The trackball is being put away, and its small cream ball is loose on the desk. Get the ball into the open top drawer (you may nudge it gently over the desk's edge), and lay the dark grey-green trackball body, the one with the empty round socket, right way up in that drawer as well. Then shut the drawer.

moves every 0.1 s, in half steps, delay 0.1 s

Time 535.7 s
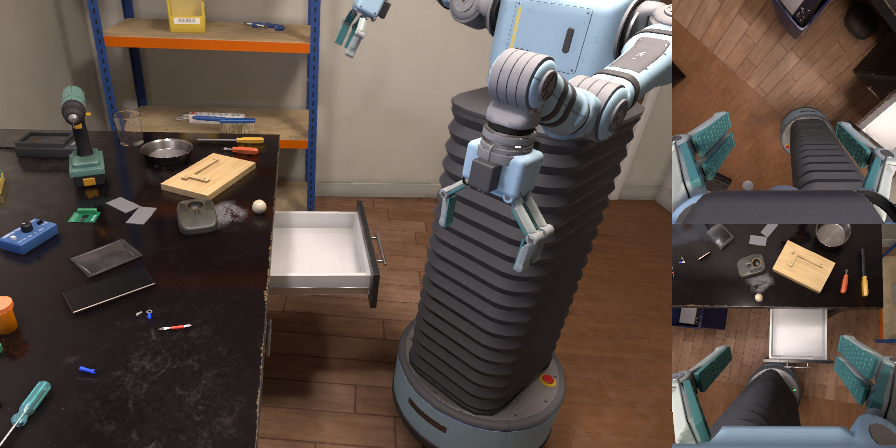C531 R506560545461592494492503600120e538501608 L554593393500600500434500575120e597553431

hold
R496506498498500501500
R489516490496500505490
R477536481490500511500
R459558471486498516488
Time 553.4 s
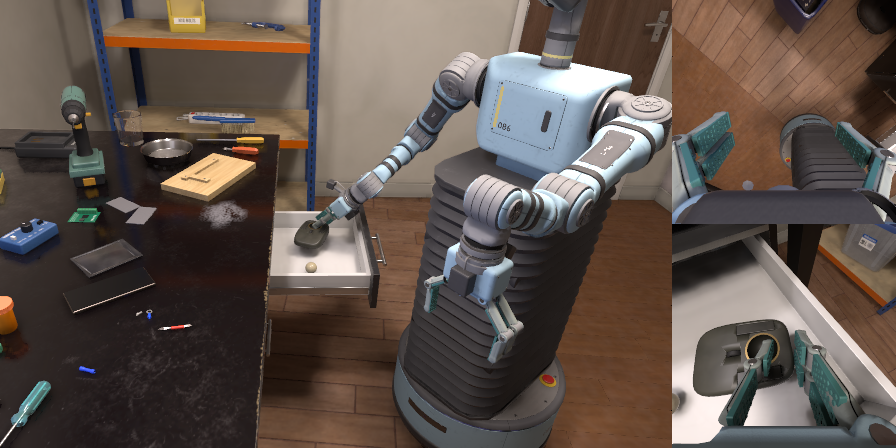C531 R495700585441574532547500588027e569631603 L554634393500600500434500575120e597594430

R500542500
R502536499
R502524499499500498513
R503512501
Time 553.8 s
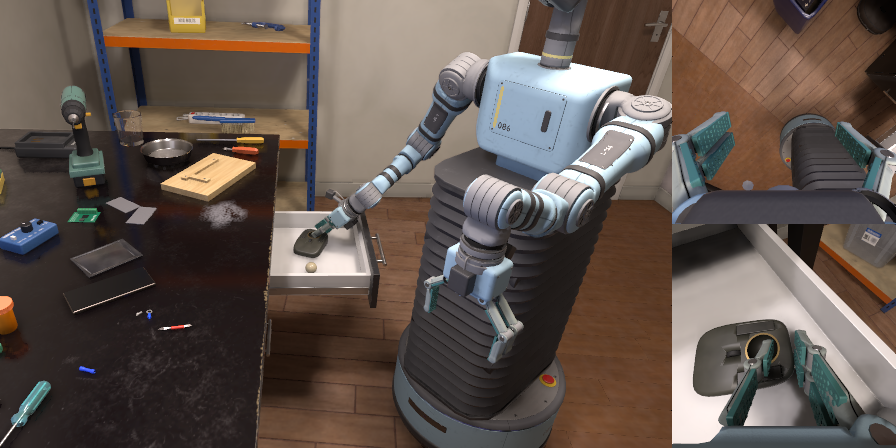C531 R495708585441574532547500588028e570635598 L554634393500600500434500575120e597594430

R502504499
hold
hold
hold
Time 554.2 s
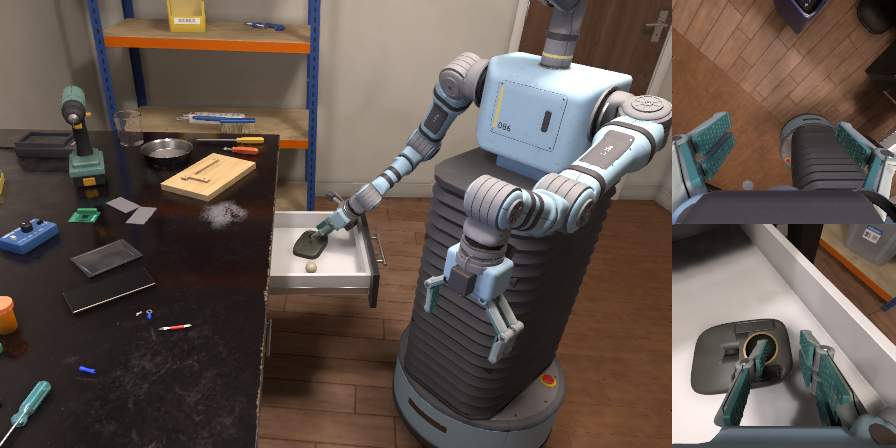C531 R495708585441575531547500588040e570635597 L554634393500600500434500575120e597594430

R500488500
R501470502
R509444504500502500500
R520426506498504497491
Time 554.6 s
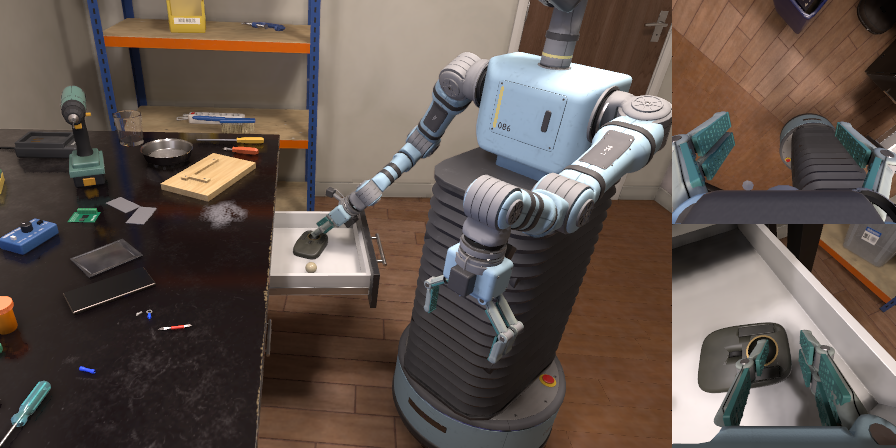C531 R496704585441575531547500588040e570633600 L554634393500600500434500575120e597594430

R542422511496508490500
R567428517496512486484
R584444518497512483500
R596462518496514482492
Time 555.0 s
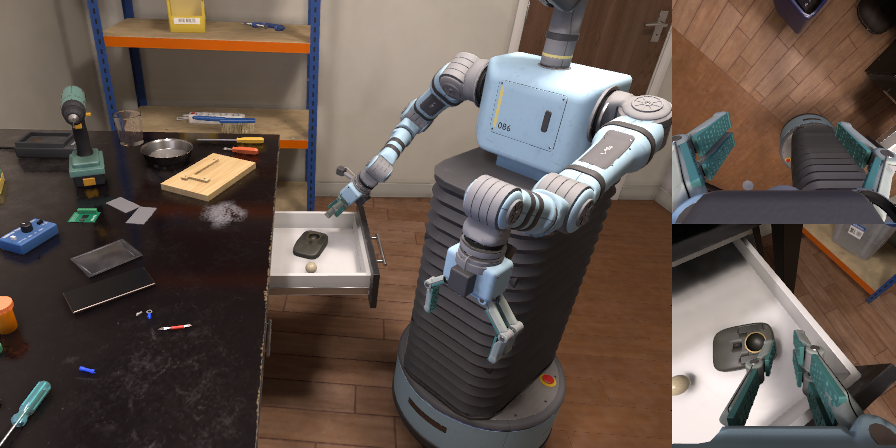C531 R509686587450581532553499585023e565614617 L554634393500600500434500575120e597594430

R602484517496514482500
R608502515496514482493
R606520514494514483500
R598534517492514484500
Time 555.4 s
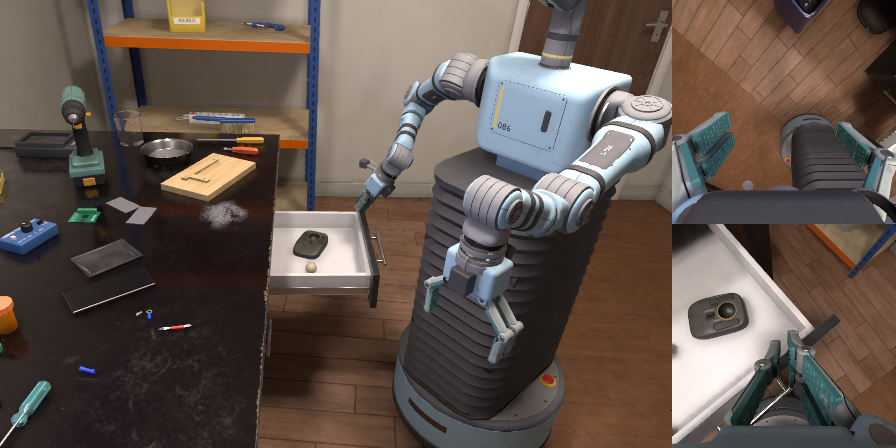C531 R529685590462587532559496580008e568608621 L554634393500600500434500575120e597594430

R569556521488512484500
R535572523487508487500
R511560517488506491500
R501536509
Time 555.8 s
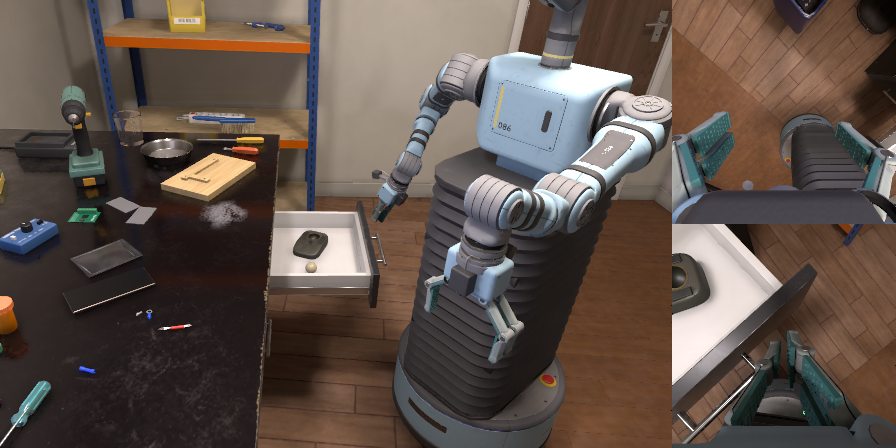C531 R541699595472592527565497576008e580609621 L554634393500600500434500575120e597594430

R500516504
hold
hold
hold
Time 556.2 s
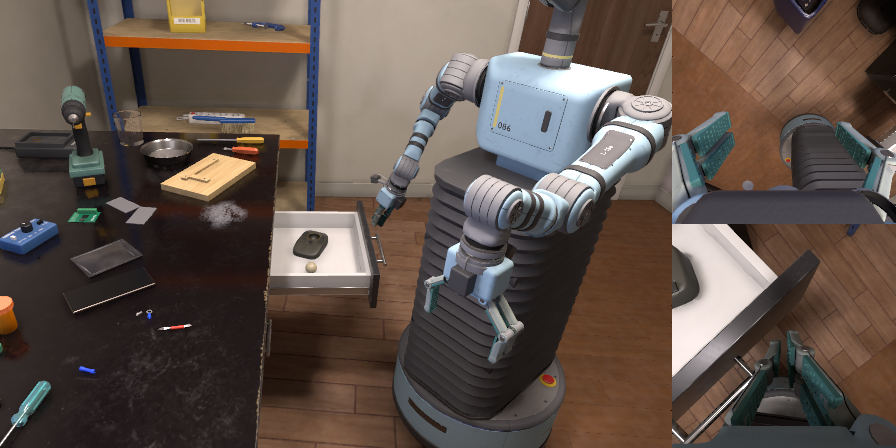C531 R541701595473593526565498576008e580610621 L554634393500600500434500575120e597594430

R486500500
R468500498498500501500
R448500497498500504500
R432500497496502509500
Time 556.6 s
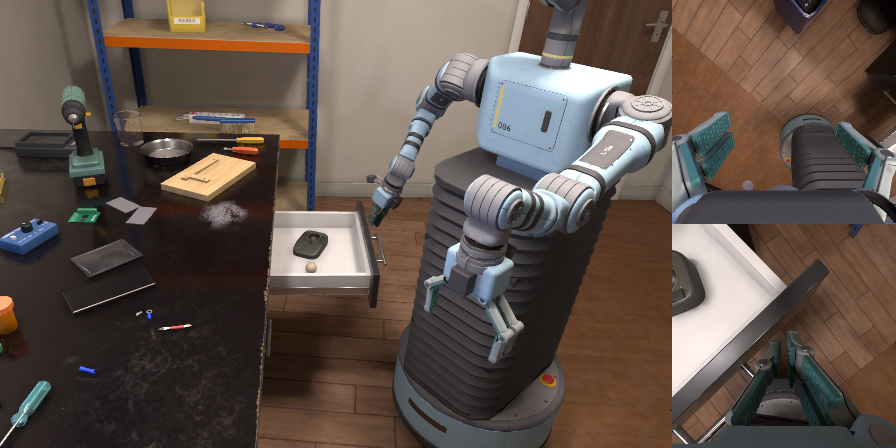C531 R535701595473593525565499576007e575610621 L554634393500600500434500575120e597594431

R415500496497502514500
R406500497495502515500
R402498495493502516500
R402498495494502518500
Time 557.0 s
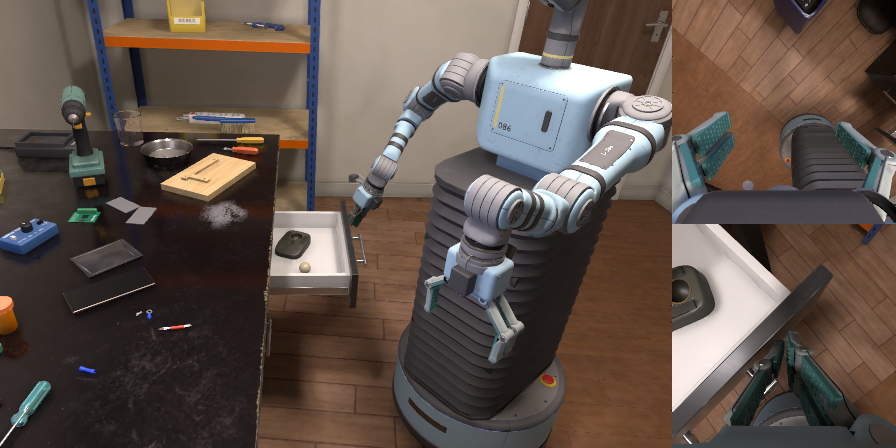C531 R519701594466591523566507574007e567611619 L554634393500600500434500575120e597594431

R402498495494500518500
R404498494494500518500
R402498495494502518500
R405498495493502516500
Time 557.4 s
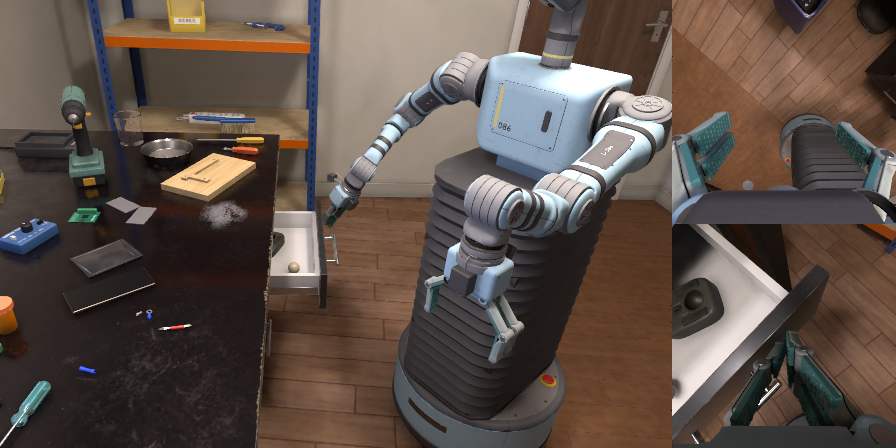C531 R498701593455587519566517573006e560615615 L554634393500600500434500575120e597594430

R405498495493500516500
R405500495496500517500
R407500494496502517500
R406500493493502516500
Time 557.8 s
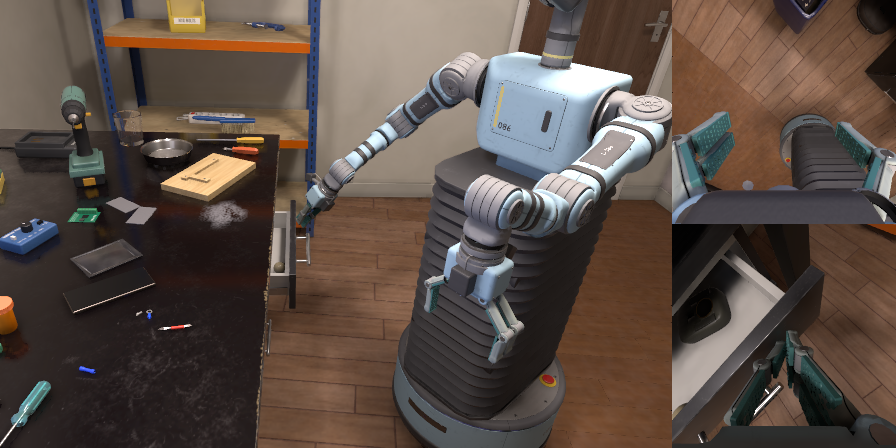C531 R474701592445582517564528571006e552623604 L554634393500600500434500575120e597594431

R407498494493500516500
R414500494495500515500
R424498495497500514500
R436498495497500511500
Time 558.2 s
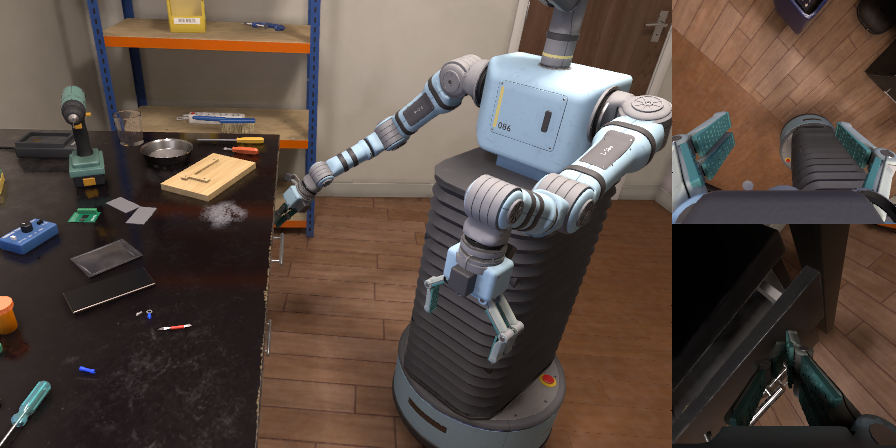C531 R457702591438577514562537569006e545627595 L554634393500600500434500575120e597594431

R450500496
R466500495500500504500
R485500498
hold
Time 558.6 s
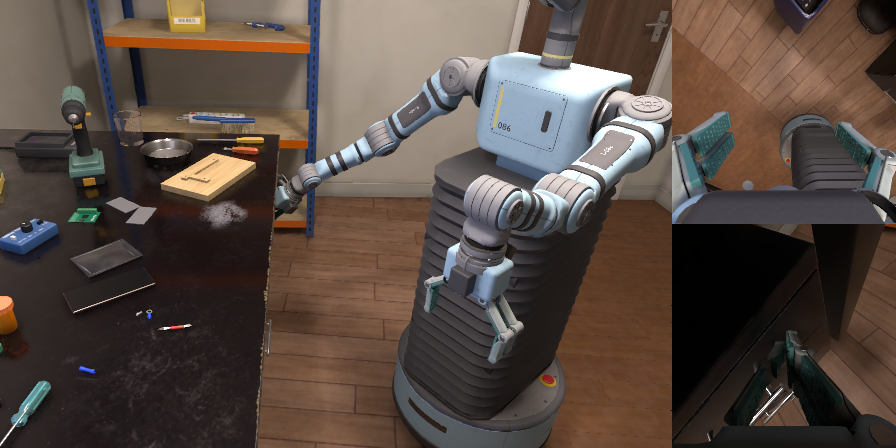C531 R448701590435575513560540569006e537627585 L554634393500600500434500575120e597594431

R495500503498500501497
hold
R497500502501500502500
R497500502501500502507
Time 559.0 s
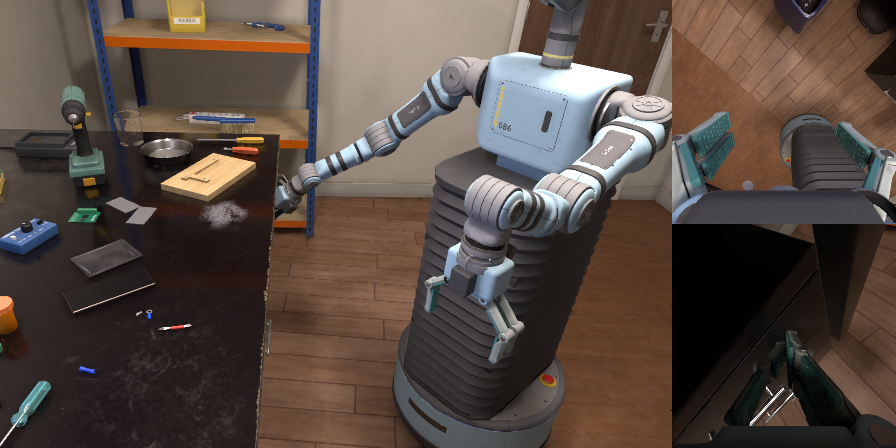C531 R448701590435575513560540569004e537627584 L554634393500600500434500575120e597594431

hold
hold
hold
hold
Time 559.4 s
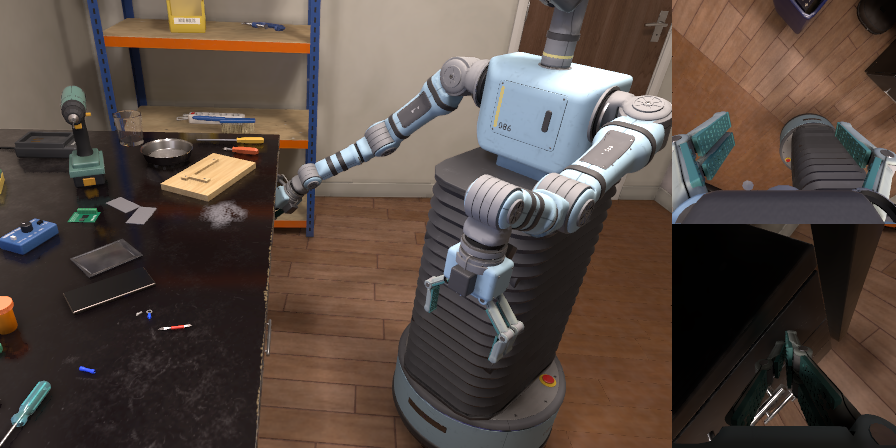C531 R448701590435575513560541569004e537627584 L554634393500600500434500575120e597594431

hold
R503498501
R515496502501500502503
R542492502
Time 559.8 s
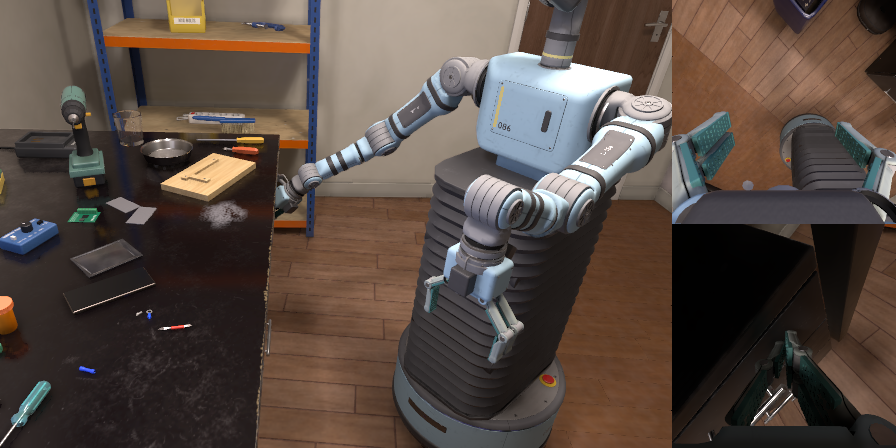C531 R449701590435575513560541569004e538627585 L554634393500600500434500575120e597594430

R564486505500500500538
R579484505
R589482506500498500540
R583482505499498498540
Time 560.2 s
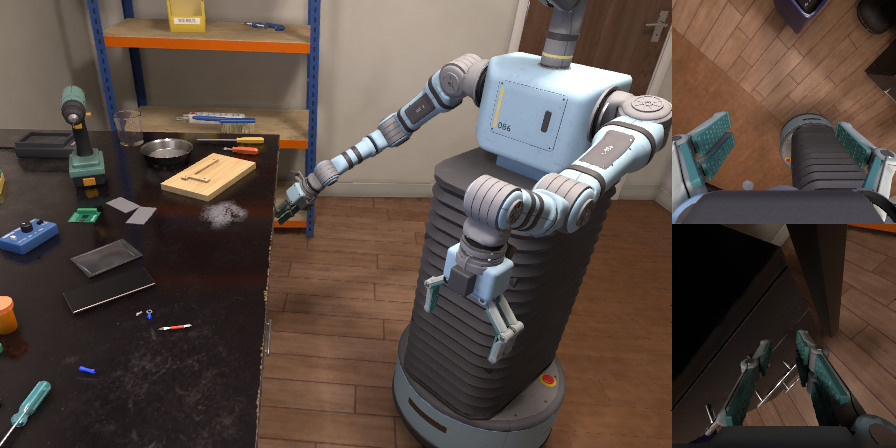C531 R463698591434574514560541569041e548625599 L554634393500600500434500575120e597594430

R570484503499500498540
R549488503499500498540
R532494502499500498537
R514498500
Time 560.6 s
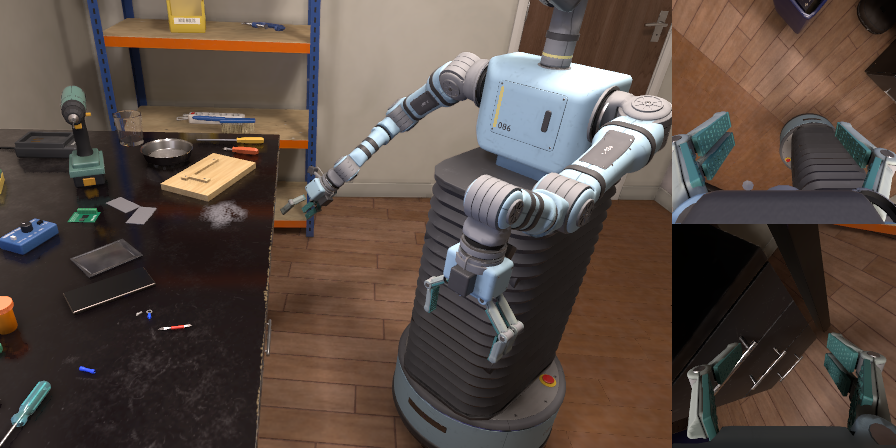C531 R476694592434574513560541569111e554617611 L554634393500600500434500575120e597594430

hold
hold
hold
hold
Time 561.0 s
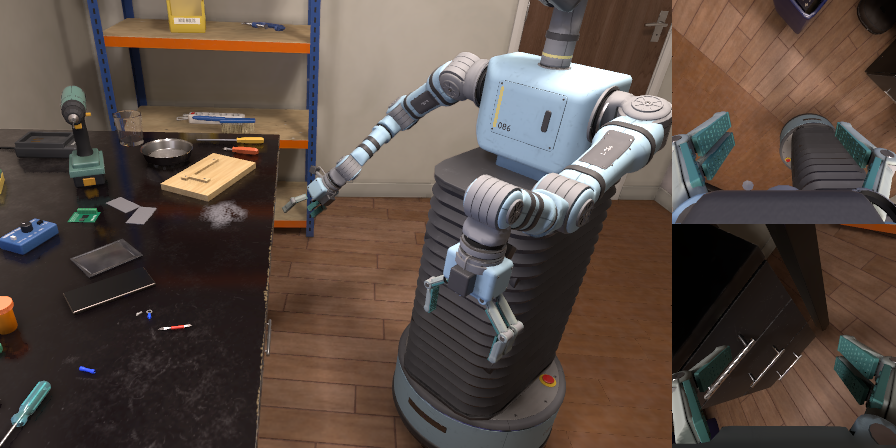C531 R477694592435575513560541569120e555616612 L554634393500600500434500575120e597594430

hold
hold
hold
hold
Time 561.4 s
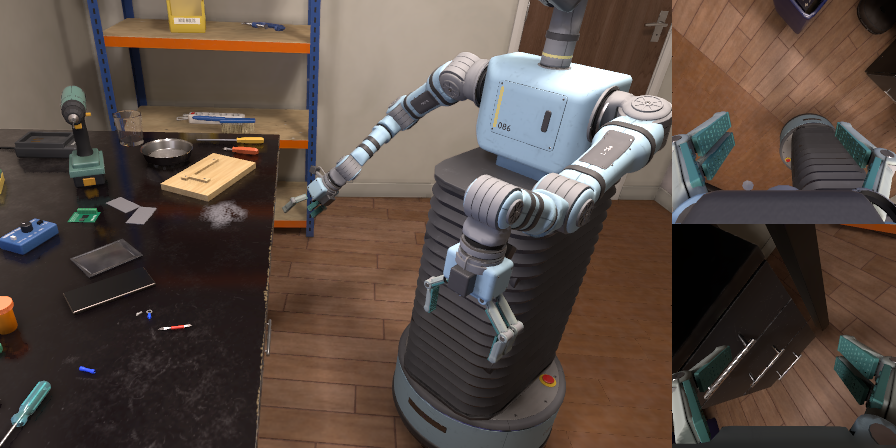C531 R477694592435575513560541569120e555616612 L554634393500600500434500575120e597594431

hold
hold
hold
hold
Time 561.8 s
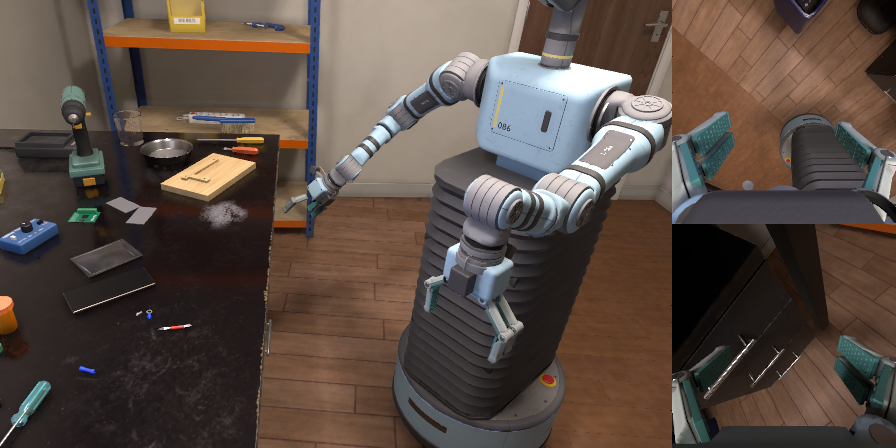C531 R477694592435575513560541569120e555616612 L554634393500600500434500575120e597594431

hold
hold
hold
hold
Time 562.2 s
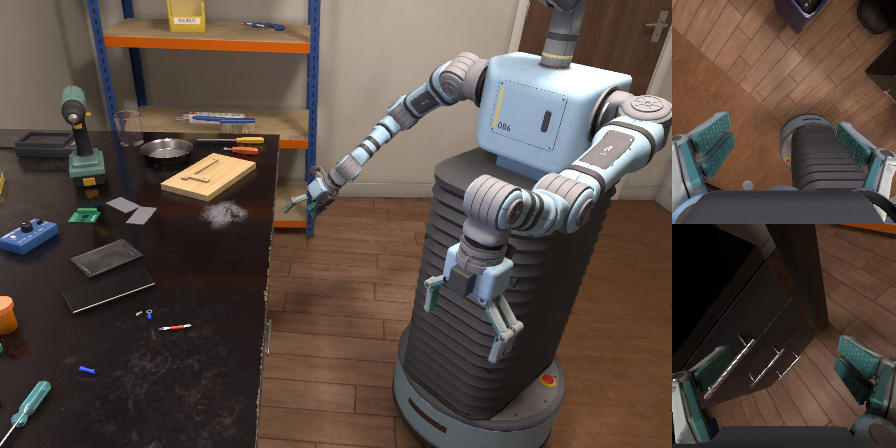C531 R477694592435575513560541569120e555616612 L554634393500600500434500575120e597594431

hold
hold
hold
hold
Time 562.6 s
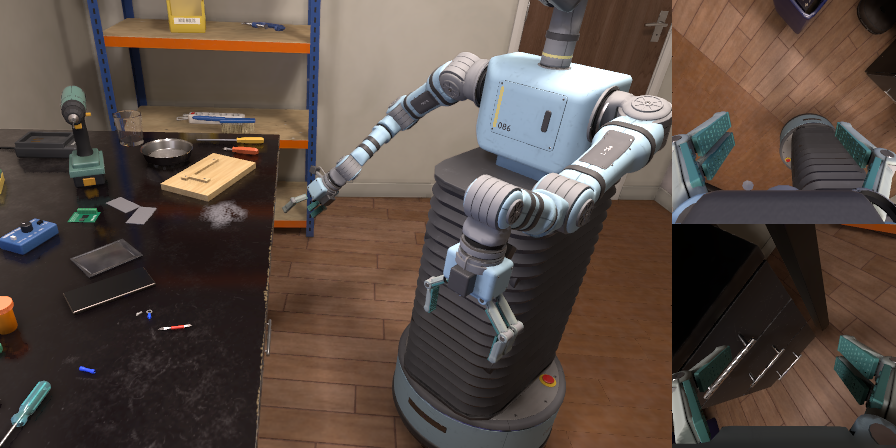C531 R477694592435575513560541569120e555616612 L554634393500600500434500575120e597594430

hold
hold
hold
hold
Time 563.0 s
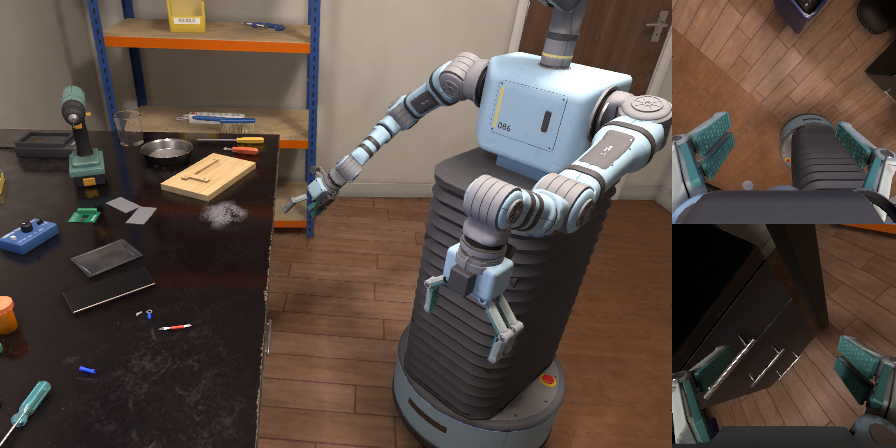C531 R477694592435575513560541569120e555616612 L554634393500600500434500575120e597594430

done
